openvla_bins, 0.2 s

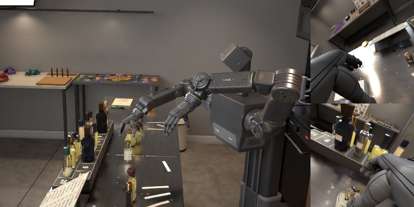R -151 168 2049, -5 99 -13, -100 -5 -5, 57, tips 12 4 105, 18 74 105, 3 74 105, -10 74 102, -22 74 92. L 83 102 1455, -2 96 28, 93 -9 37, 81, tips 13 10 103, 18 -89 104, 3 -89 105, -11 -90 102, -24 -88 86. Base. Camera 1810, 2 -96 -28

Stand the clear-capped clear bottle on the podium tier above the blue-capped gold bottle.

129 129 128 128 128 128 182 128 128 128 128 128 128 128 128 128 128 128 128 128 128 128 128 128 128 128 128 128 255 128 128 128 128 128 128 128 128 128 128 128 128 128 128 128 128 128 128
